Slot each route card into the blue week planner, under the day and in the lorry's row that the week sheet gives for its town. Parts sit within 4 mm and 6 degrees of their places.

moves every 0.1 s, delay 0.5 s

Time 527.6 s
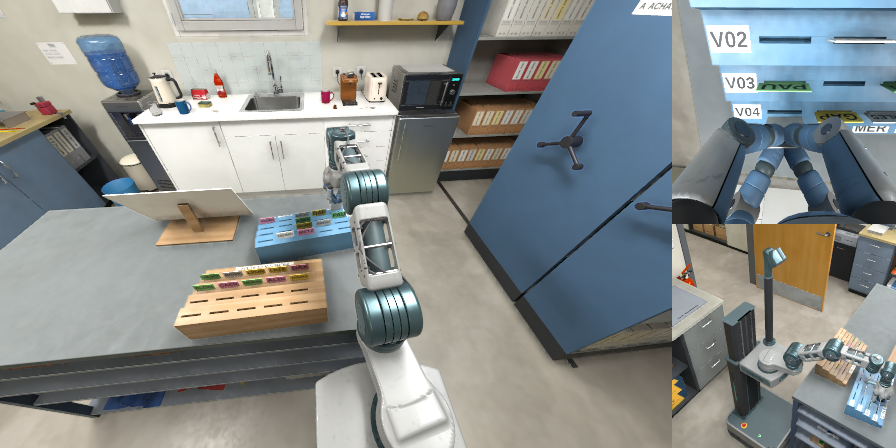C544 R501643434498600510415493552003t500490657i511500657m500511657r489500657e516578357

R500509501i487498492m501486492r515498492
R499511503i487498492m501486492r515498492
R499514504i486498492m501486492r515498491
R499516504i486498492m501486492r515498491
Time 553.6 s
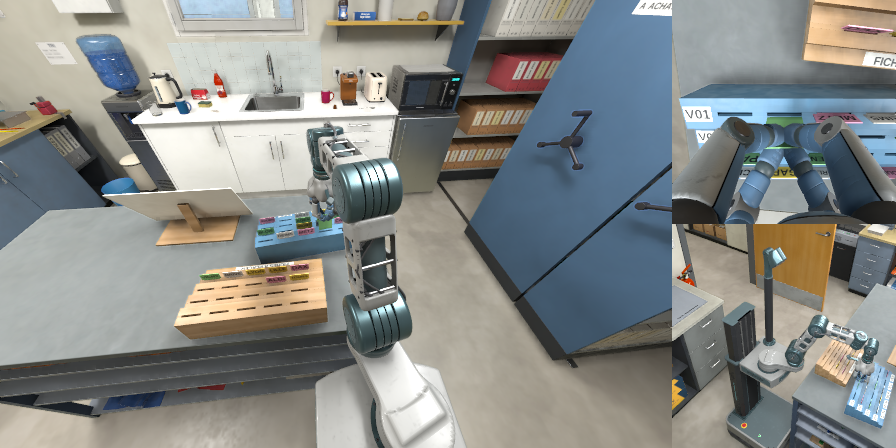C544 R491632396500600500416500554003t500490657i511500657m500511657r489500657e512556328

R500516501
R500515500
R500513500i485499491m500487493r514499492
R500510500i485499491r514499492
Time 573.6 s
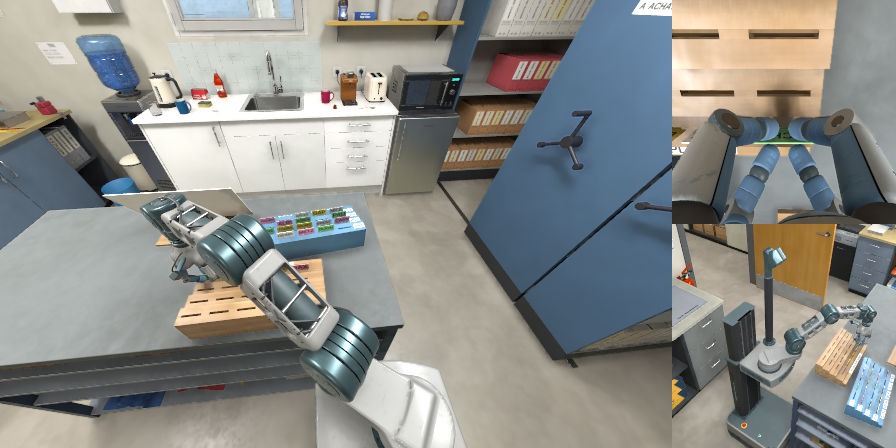C544 R399655354500600500421500561022t500480658i520500657m500520657r480500657e457577313

Re495514491
R500500500500500500500e496517492
Re496520493
Re496522494
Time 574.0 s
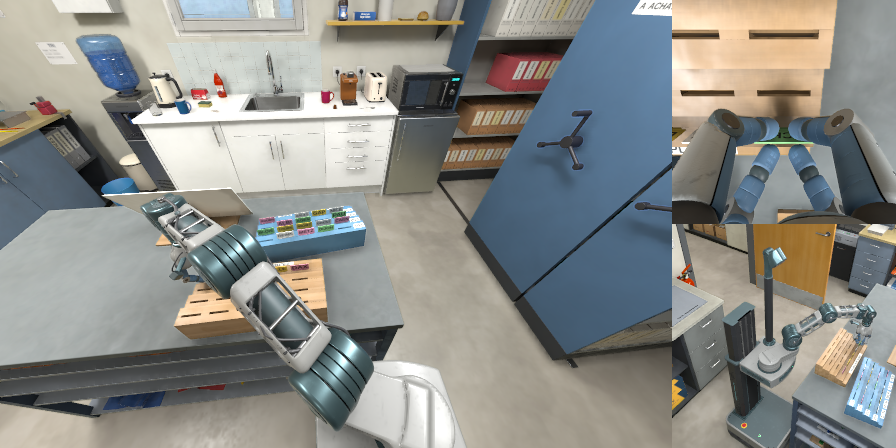C544 R399655354500600500421500561022t500480658i520500657m500520657r480500657e454581309

Re495524496
Rt500505500i496500500m500495500r505500500
R500503500
R501504500t500505500i496500500m500495500r505500500e499506498
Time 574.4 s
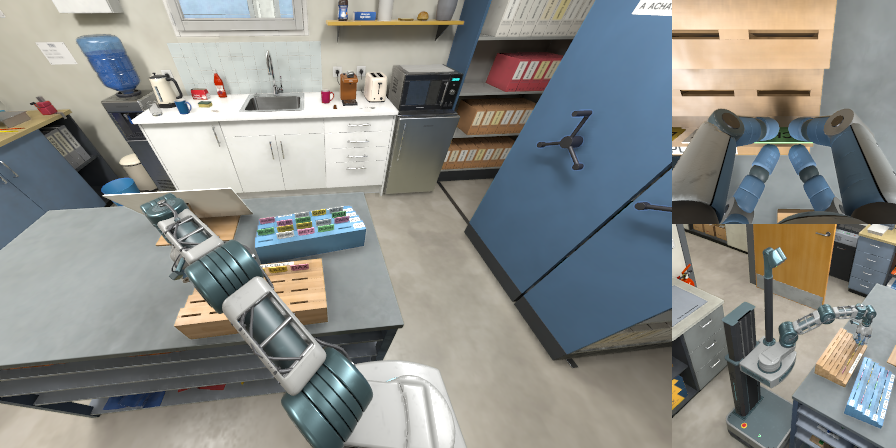C544 R399655354500600500421500561022t500480658i520500657m500520657r480500657e452588306

R501504500t500505500i496500500m500495500r505500500e500504499
R500502500t500505500i496500500m500495500r505500500e501499499
Rt500505500i496500500m500495500r505500500e501494500
Rt500500499i495500500m500495500r500500499
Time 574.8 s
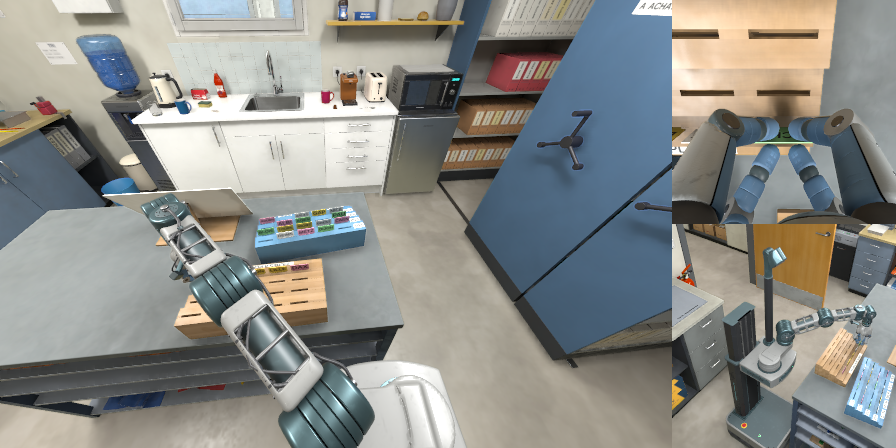C544 R399655354500600500421500561018t500482658i518500657m500518658r482500657e451594305

R500495500t500502499i499500500m500498499r502500499e502489501
R500486500t500506497i494500497m500492496r508500496e503483502
R501471500t500510495i489500493m500487492r514500493e505474505
R501460501t500511494i485500491m500484490r517500491e508472508
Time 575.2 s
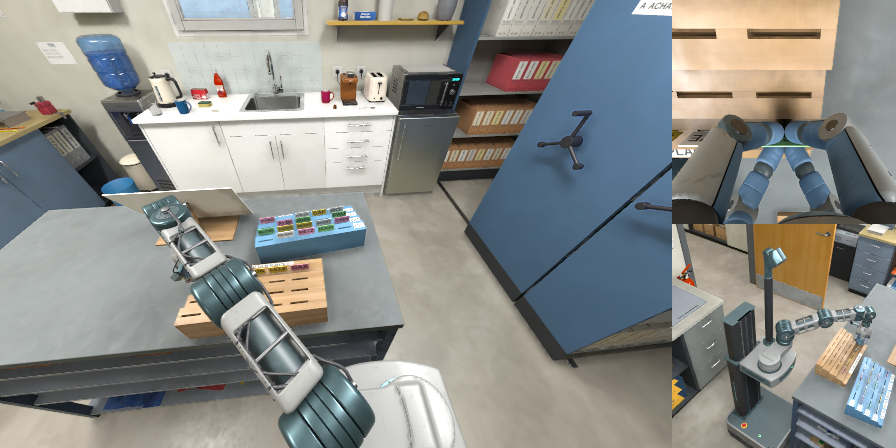C544 R399656354500600500421500561007t500487658i514500657m500513658r487500658e451594304

R504454505m500485491e510475512
R508454511500499501500r515500492e511483516
R517461521502499501500i487500493e514490520
R525470531502499501500e516493521
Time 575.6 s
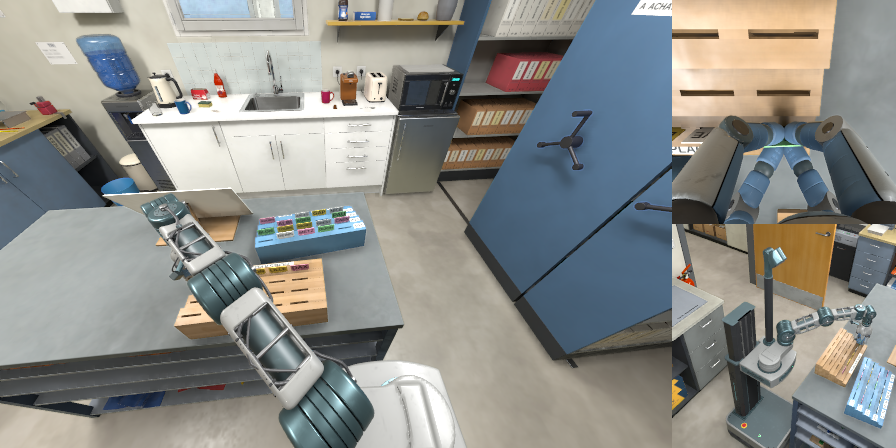C544 R399652354500600500421500561004t500488658i513500658m500512658r488500657e452588305

R530482538503498502500e518492521
R532491541503498502500
R533497543503498502500
R533499543503498502500
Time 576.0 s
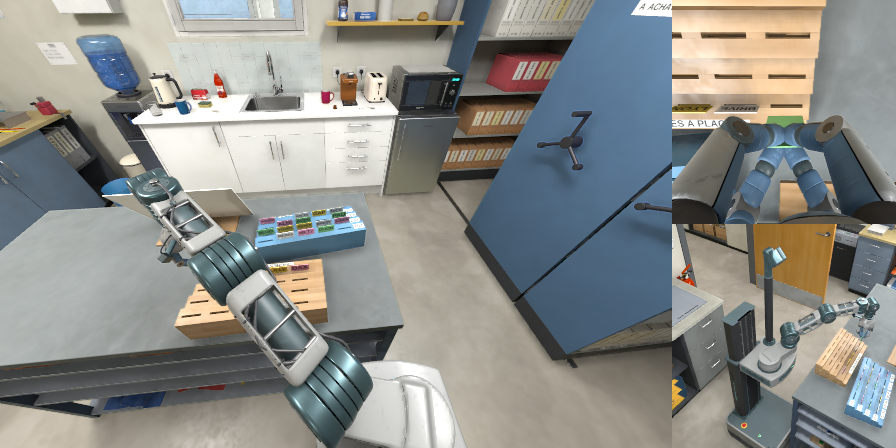C544 R401634357499600501420499561002t500489657i511500657m500511657r489500657e457581312

R534500543504498502500
R534500543504498502500
R533500543504498502500
R533500544504498502500
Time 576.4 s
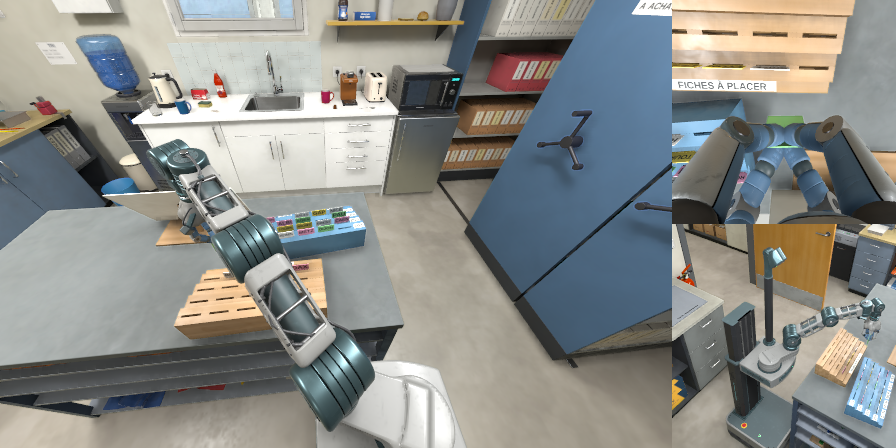C544 R413627373497600506419494559002t500489657i511500657m500511657r489500657e465578320

R533501543504498502500
R533502542504498502500
R532509541503498501500
R529517539503499501500
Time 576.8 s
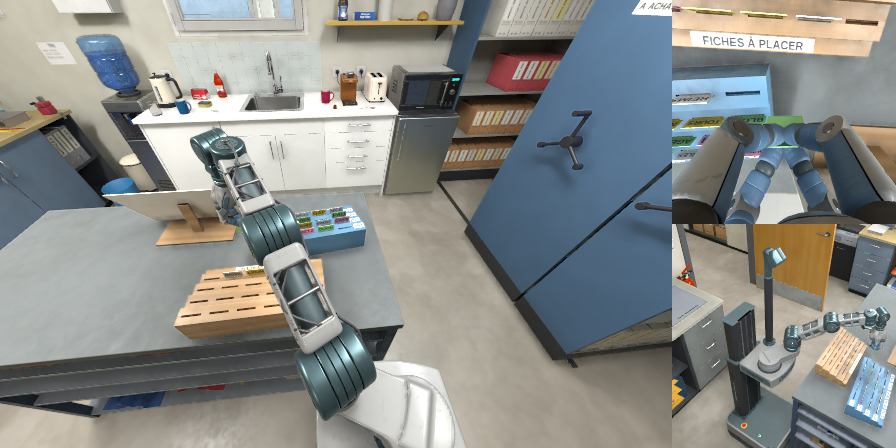C544 R427627391494599511418489556002t500489657i511500657m500511657r489500657e473580330

R522527530
R515533519
R507529510
R503521504
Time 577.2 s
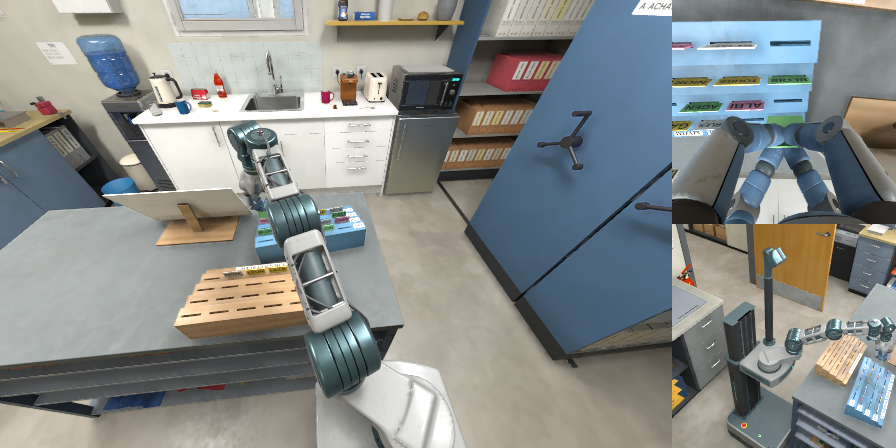C544 R441628409491598515416484552002t500489657i511500657m500511657r489500657e482582341

R501510501
hold
hold
R501504500500501500500
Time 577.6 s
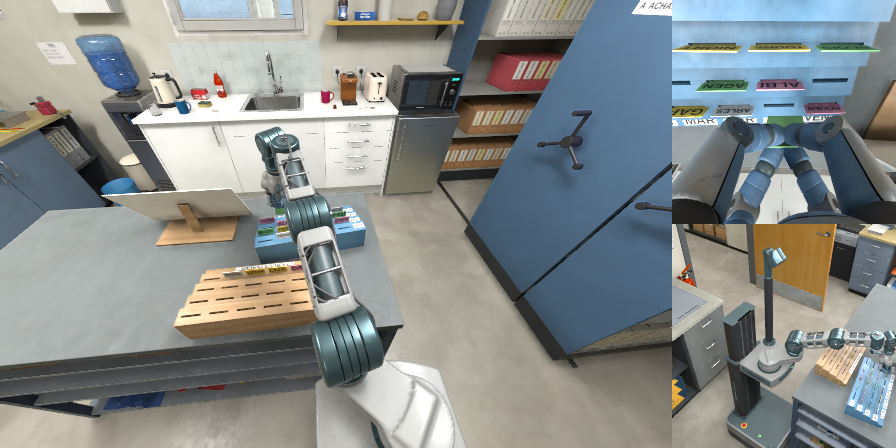C544 R449639420490598517416483552002t500489657i511500657m500511657r489500657e484592346

R501507500
R500508500500501500500
R500508501
R499509503e497506500
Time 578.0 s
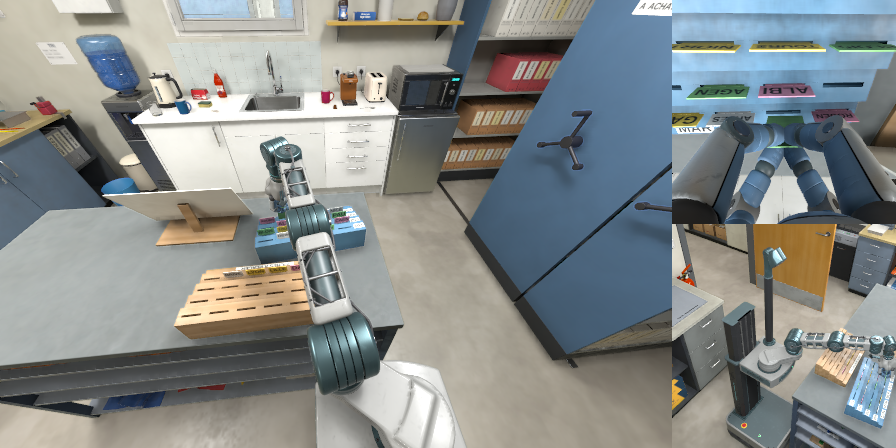C544 R450643421490598517416482552002t500489657i511500657m500511657r489500657e484595346

R497511505
R496513506
R497516506
R498515504i487499492m499485491r515499491
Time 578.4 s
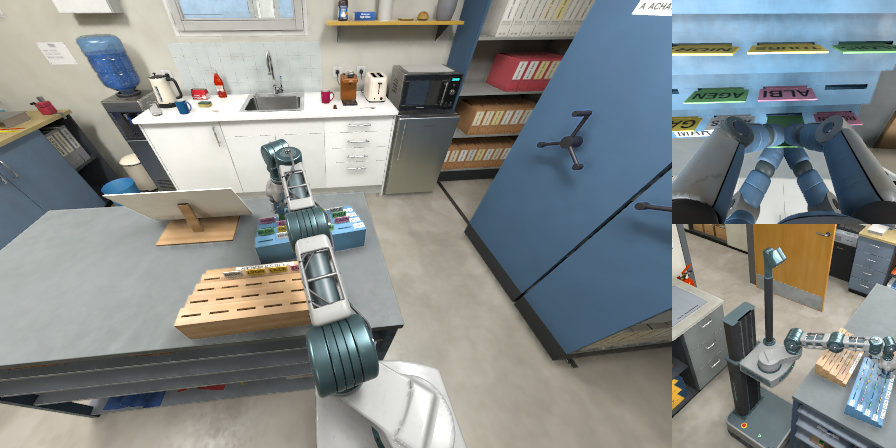C544 R450646421490598517417482553002t500489657i511500657m500511657r489500657e483598346

R499514501i487499492m499485491r515499491
R499510500t500509495i487499492m499485491r515499491e497503496
R500507501t500509496i487499493m499485491r515499492e498498496
Ri487499493m499485491r515499492
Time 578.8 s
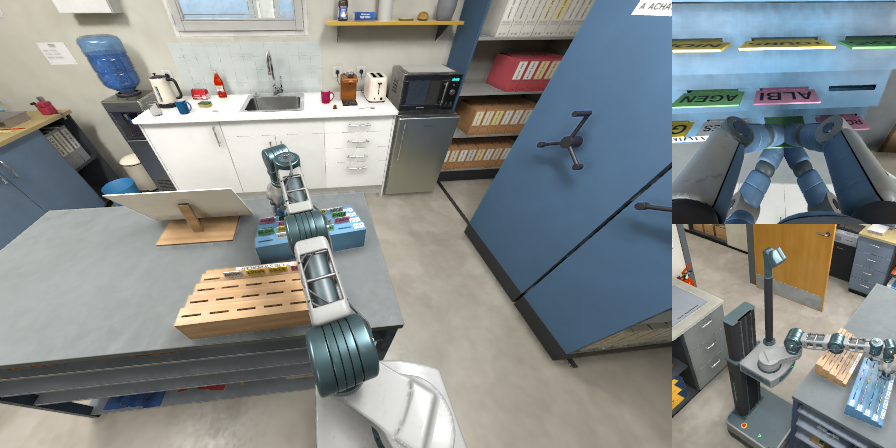C544 R449651423491598517417483553002t500489657i511500657m500511657r489500657e482602347

R500501500i487499493m499485491r515499492
Ri487499492m498485491r515499491
Ri487499492m498485491r515499491
Ri487499492m498485491r515499491
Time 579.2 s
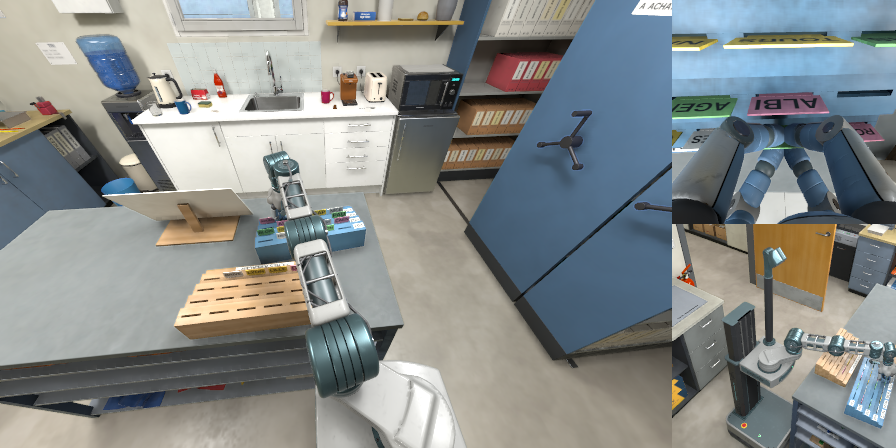C544 R448656423491598517417483553002t500489657i511500656m500511657r489500657e481604346

Ri487499493m498485491r515499492e500496499
Ri487499493m498485491r515499492e500486496
Ri487499493m498485491r515499492e500478498
Ri487499493m498485491r515499492e502474498
Ri487499493m498485491r515499492e503476500
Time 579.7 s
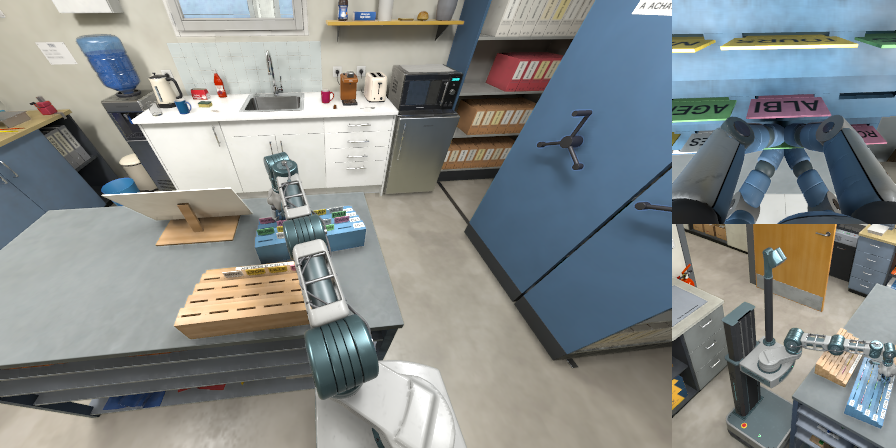C544 R449656423491598517417483553002t500489657i511500656m500511657r489500657e481604346

Ri487499493m498485491r515499492e504479501
Ri487499493m498485491r515499492e506479502
Ri487499493m498485491r515499492e507481504
Rt500506497i490499495m499488494r512499494e508484504
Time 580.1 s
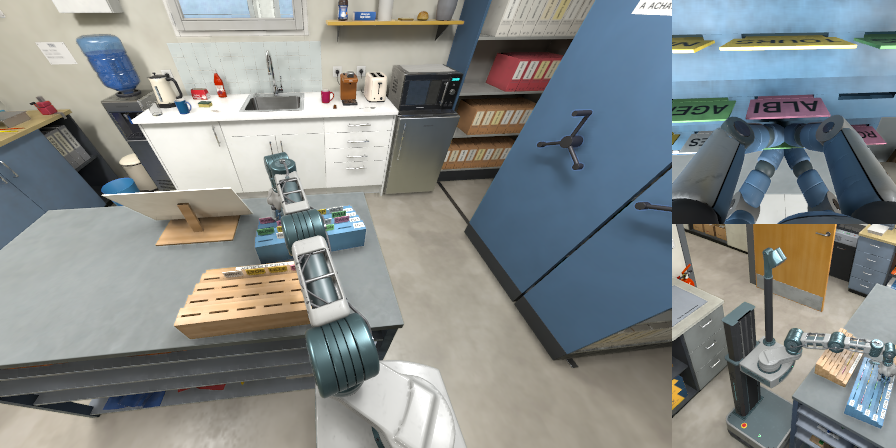C544 R448656424491598517417483553002t500489657i511500656m500511657r489500657e481596345

R500500501t500502499i497500498m499496498r504500498
R500499500t500499500i501500500m500501500r499500500e505494502
Rt500497500i503500500m500503500r497500500
R500498501t500495500i505500500m500505500r495500500
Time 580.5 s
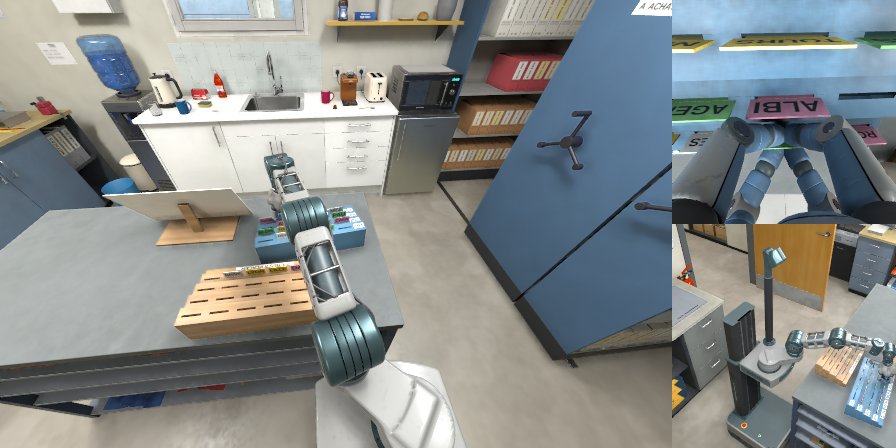C544 R448656423491598517417483553002t500490657i511500656m500511657r489500657e483588346

R500492501t500491500i509500500m500508499r492500499
R500486500
R499476496t500496500i503500501m500504500r496500500
R496469490r499500500
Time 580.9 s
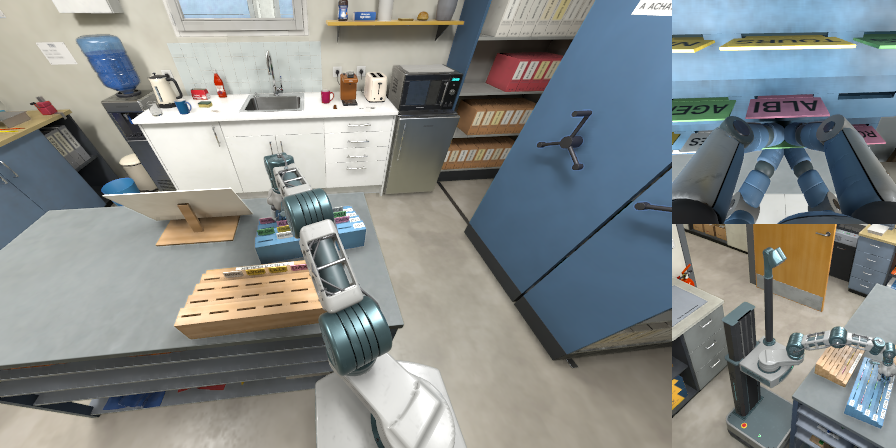C544 R448656423491598517417483553006t500488657i513500657m500513658r487500658e485584347

R489469478498501499500t500501500
R483476466497502498500
R479485458496502498500
R478492454496501498500
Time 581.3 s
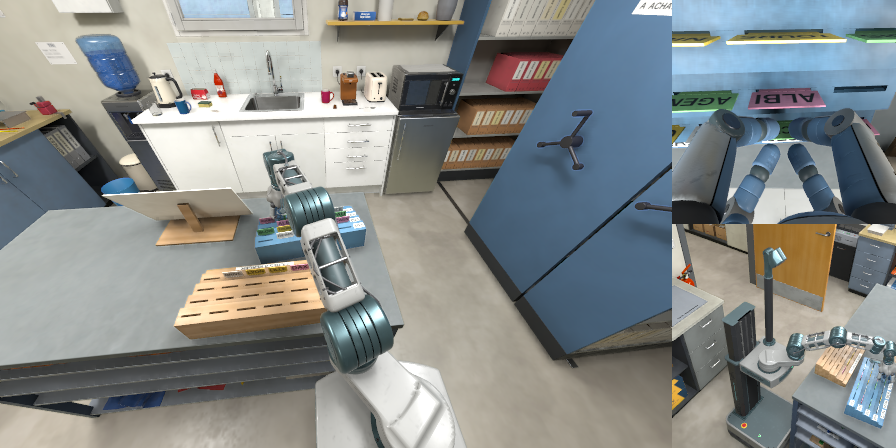C544 R448650423490598518417482553022t500479657i521500657m500520657r480500657e486583346

R479497453495501498500
R478500452495502498500
R477501452496502498500
R477500453496502497500
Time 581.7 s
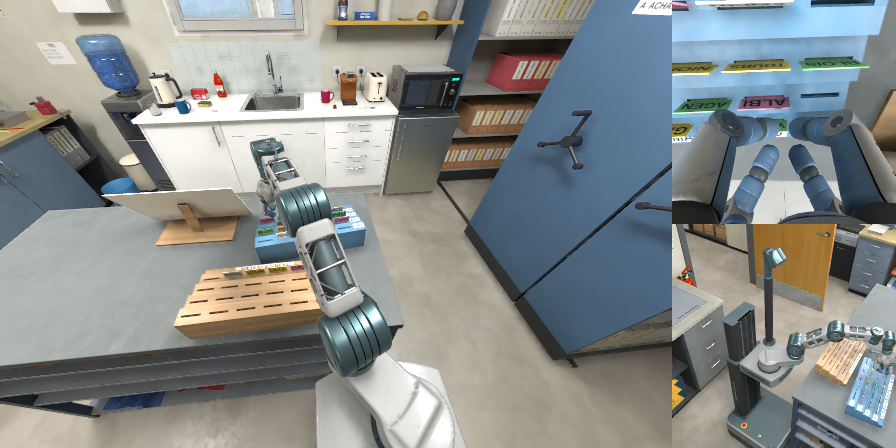C544 R442640410492599515418485555021t500480657i520500658m500520658r480500657e482575338

R478500453495502497500
R478501453495501498500e487495475
R478503453495501498500
R478505453496502498500
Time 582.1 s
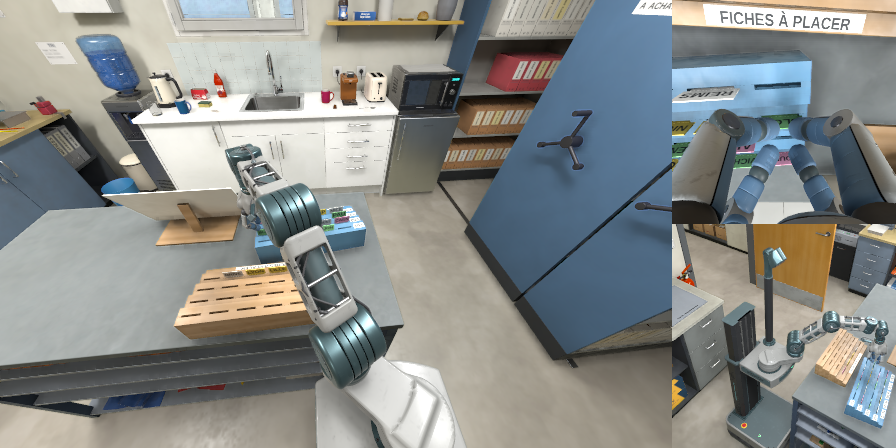C544 R433640390495599509419491558021t500480657i520500658m500520658r480500657e478568326

R481513460
R485519467
R491518480499500500500
R496514491
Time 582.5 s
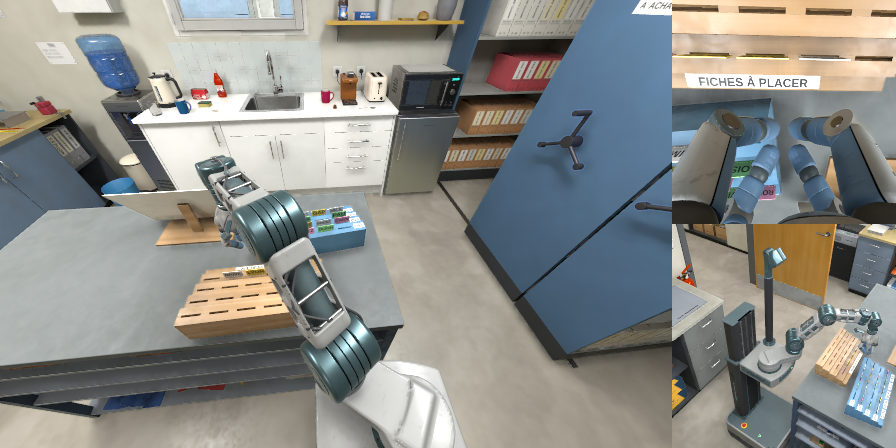C544 R423640371498600503420497560021t500480657i520500658m500520658r480500657e472566316

R499508499
R500503500
hold
hold
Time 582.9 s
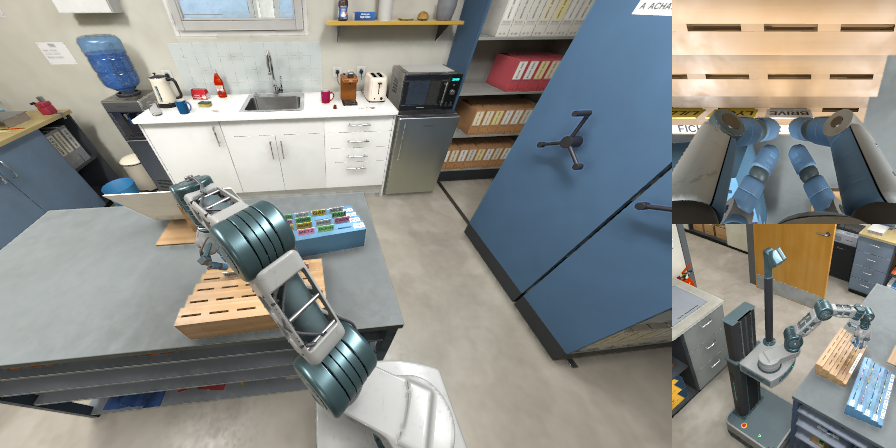C544 R417647357500600501421499561021t500480657i520500658m500520658r480500657e469565309

hold
hold
R500505500
R500510500
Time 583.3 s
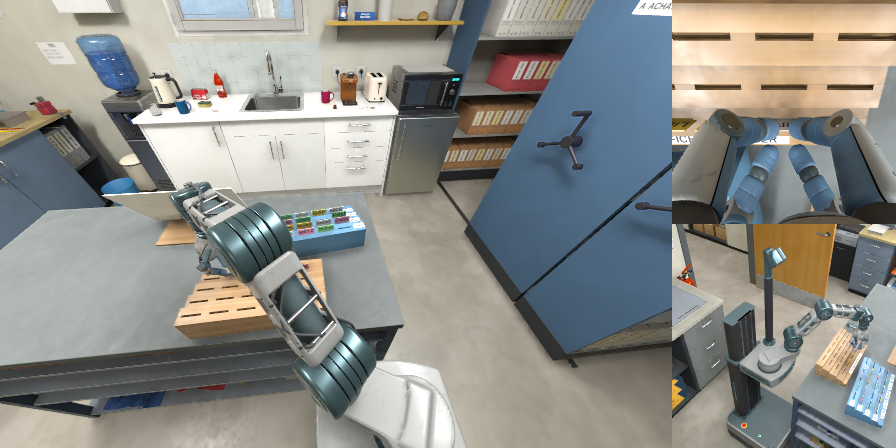C544 R417649356500600500421500561021t500480657i520500658m500520658r480500657e468565309

R500514500
R500514500t500505500i494500500m500495500r504500500
R500512500
R500508500t500505500i494500500m500495500r504500500
R500504500t500505500i494500500m500495500r504500500
Rt500505500i494500500m500495500r504500500
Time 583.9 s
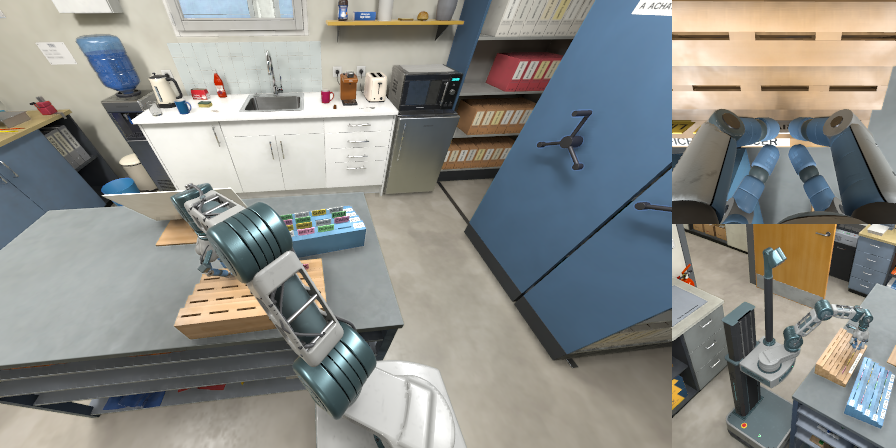C544 R417652356500600500421500561021t500480657i520500658m500520658r480500657e468566309

Rt500505500i494500500m500495500r504500500
Rt500500499i499500499m500500499r505500500
R501494500t500503498i495500497m500495497r503500498
R501486500t500507496i489500493m500489494r508500495
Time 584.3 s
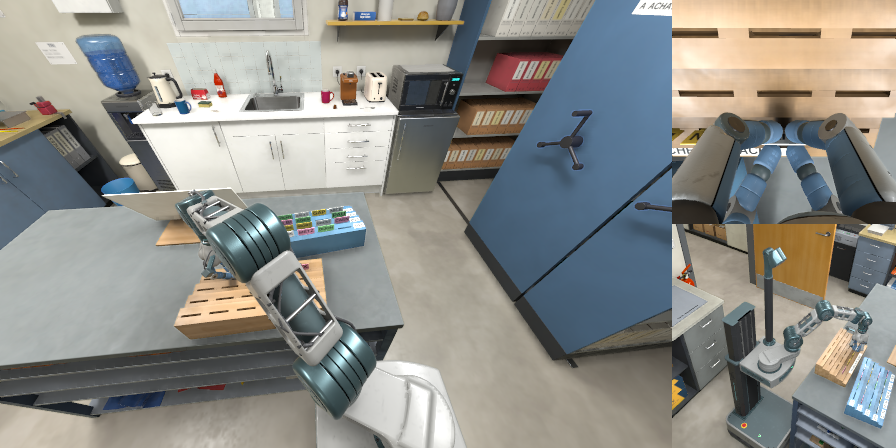C544 R417656356500600500421500561011t500485657i514500658m500516658r483500657e467567310

R500472500t500511495i483500491m500484492r512500493
R500461501t500511495i483500491m500484492r513500493
R503456508t500510495r513500493
R507457517501499500500
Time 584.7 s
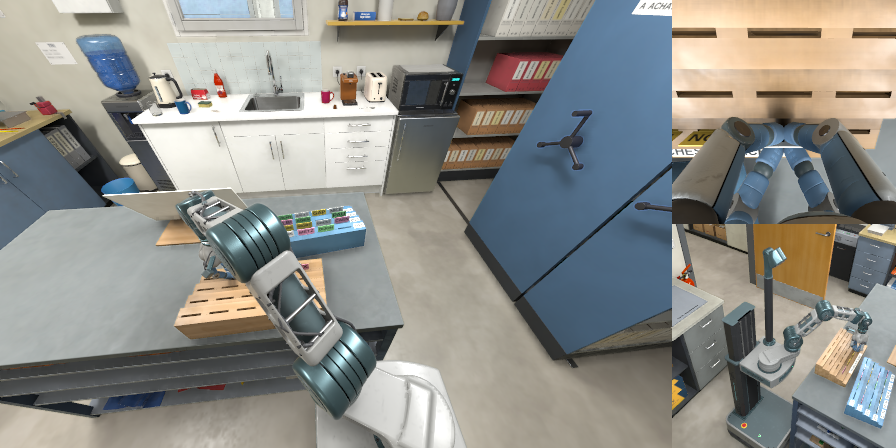C544 R417656356500600500421500561007t500488658i512500659m500514658r487500658e467567310

R512465530502498501500
R515473540503497502500
R517483548503497503500
R518490550504497503500
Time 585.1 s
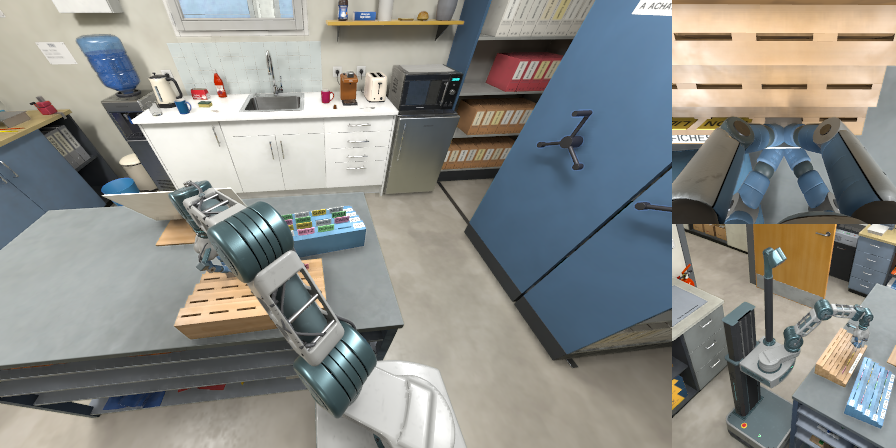C544 R417643356500600500421499561003t500490657i510500658m500511657r488500656e470564309

R519494550504497502500
R519496550504497502500
R518502550504497503500
R518508547504497503500
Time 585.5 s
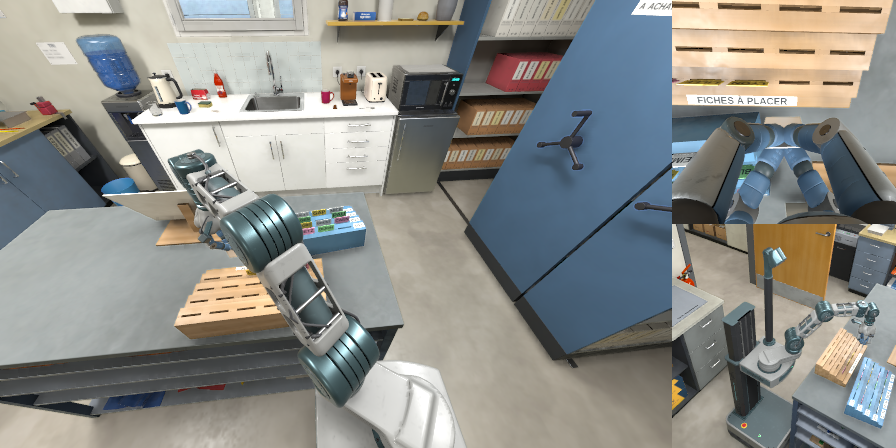C544 R422629370497600504419496559003t500490657i510500658m500511657r488500656e474565317

R514518538503498502500
R509526526
R504525514e499509506
R502517505
